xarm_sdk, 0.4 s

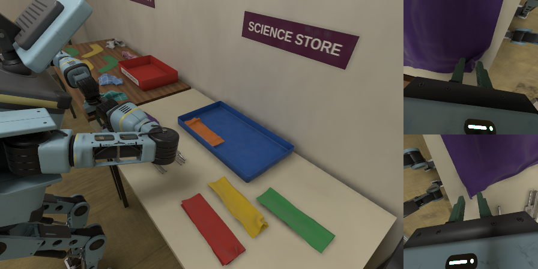R 356 -50 38, 11 4 -99, 99 -4 10, 28. L 369 194 37, 10 -5 -99, -99 5 -10, 26. Base. Camera 105 -842 714, 53 58 -62, 75 -66 2
right.set_servo_cartesian([356.0, -50.0, 38.1, 174.0, -2.4, 88.0])
right.set_gripper_position(216)
left.set_servo_cartesian([368.9, 194.3, 37.1, -174.0, -2.6, -92.9])
left.set_gripper_position(199)
base.move(0.0, 0.0, 0.0)

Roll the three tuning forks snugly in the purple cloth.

right.set_servo_cartesian([363.9, -59.0, 66.6, 174.7, -2.6, 88.1])
right.set_gripper_position(278)
left.set_servo_cartesian([378.2, 199.9, 73.2, -174.8, -3.1, -92.9])
left.set_gripper_position(201)
